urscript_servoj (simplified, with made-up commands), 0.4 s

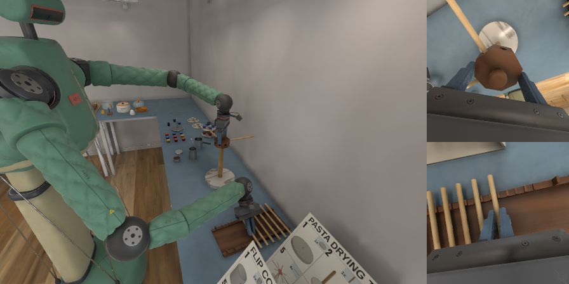R joints 40 36 -52 77 21 -95 -69, 853 -426 24, 9 -53 -85, -99 -16 0, 9. L joints 82 24 -91 91 82 -86 34, 817 -15 294, 0 0 -100, -55 -84 0, 83. Torso joints 870. Base. Camera 534 -930 789, 22 85 -48, 97 -23 3
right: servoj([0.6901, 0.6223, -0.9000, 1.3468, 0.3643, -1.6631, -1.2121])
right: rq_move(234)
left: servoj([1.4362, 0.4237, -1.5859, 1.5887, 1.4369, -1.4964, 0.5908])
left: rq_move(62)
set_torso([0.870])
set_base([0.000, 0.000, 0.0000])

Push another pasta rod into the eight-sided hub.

right: servoj([0.6895, 0.6214, -0.9004, 1.3445, 0.3648, -1.6614, -1.2130])
right: rq_move(255)
left: servoj([1.4498, 0.4256, -1.5998, 1.5946, 1.4439, -1.4834, 0.4978])
left: rq_move(9)
set_torso([0.872])
set_base([0.000, 0.000, 0.0003])
